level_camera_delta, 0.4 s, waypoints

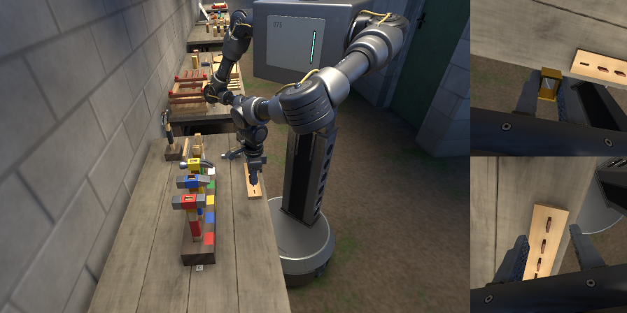R 32 716 1003, 0 100 0, 88 0 48, 52. L 36 636 713, 0 100 0, -7 0 100, 22. Base. Camera 818, -3 59 80, 100 5 0

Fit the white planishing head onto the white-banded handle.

R499501496500500500500 L500501497500500500478 B482500471
